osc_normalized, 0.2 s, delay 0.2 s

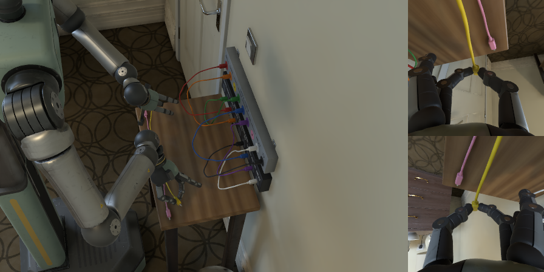R 397 -206 84, 29 -47 -83, 87 49 3, 7, tips 0 -14 144, 23 83 143, 0 10 145, -23 84 143. L 396 208 84, 29 47 -83, -87 49 -3, 6, tips 0 12 144, 23 -79 145, 0 -12 145, -23 -87 141. Base. Camera 241 -971 1551, 17 55 -82, 97 -24 4

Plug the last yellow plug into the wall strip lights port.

[-0.063, 0.036, 0.276, 0.033, -0.036, 0.196, 1.00, 0.000, 0.036, -0.030, 0.000, -0.008, 0.003, 0.000, -0.049, -0.055, 0.000, 0.006, -0.004, -0.061, -0.037, 0.273, -0.018, -0.036, -0.184, 1.00, 0.000, 0.000, 0.000, 0.000, 0.000, 0.000, 0.000, 0.000, 0.000, 0.000, 0.000, 0.000, 0.000, 0.000, 0.000]
